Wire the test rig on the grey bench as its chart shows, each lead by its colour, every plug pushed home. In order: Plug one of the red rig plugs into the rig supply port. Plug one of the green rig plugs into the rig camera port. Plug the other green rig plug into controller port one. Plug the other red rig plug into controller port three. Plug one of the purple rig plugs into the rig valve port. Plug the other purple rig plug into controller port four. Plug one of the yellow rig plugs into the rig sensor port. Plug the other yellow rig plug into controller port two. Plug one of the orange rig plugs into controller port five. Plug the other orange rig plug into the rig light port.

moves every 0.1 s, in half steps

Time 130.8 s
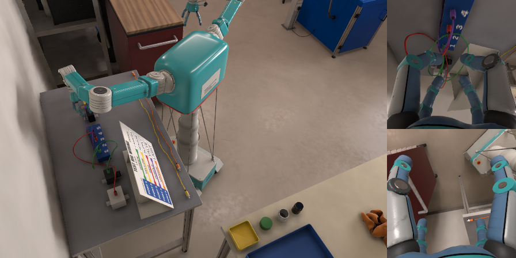C552 R515775698500600500444500417126t500427623i572500623m500572623r428500623e586736705 L381797505528589465514532594039t500526623i526500623m500474623r474500623e417739474

hold
L500498504
L501496516504504502500
L501494534507512503500
L502492550509518504500
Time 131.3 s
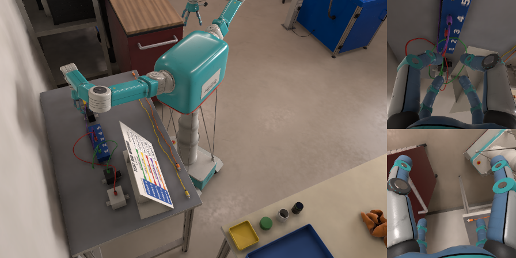C552 R515775698500600500444500417126t500427623i572500623m500572623r428500623e586736705 L381797510525591467519529594039t500526623i526500623m500474623r474500623e417739475

L505490567513524506500e483506516
L511490579517528506500e481512517
L518490587519530507500e477518520
L525488594521534508500e476516522
L534486596523536507500e476520522
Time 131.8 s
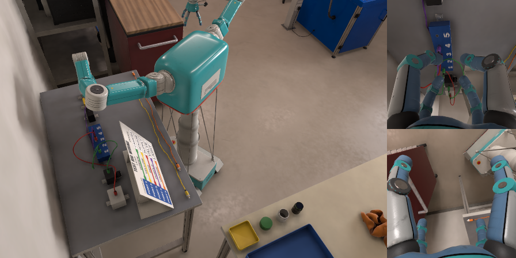C552 R515775698500600500444500417126t500427623i572500623m500572623r428500623e586736705 L385794533511597477544516588039t500526623i526500623m500474623r474500623e411742480

L540484592526536506500e479520521
L545484586527534504500e480524519
L548480579527532504500e481528517
L549480568527530504500e484528515
L546482556525526503500e488528512
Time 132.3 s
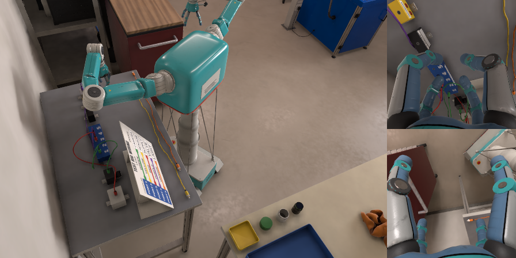C552 R515775698500600500444500417126t500427623i572500623m500572623r428500623e586736705 L397790555502600499568499573039t500526623i526500623m500474623r474500623e406748485

L544482543521522501500e489528508
L535484533519518502500e493522505
L526486524514512502500e496512505
L517490515509508500500e496510503
L510494507504504500500e498504504
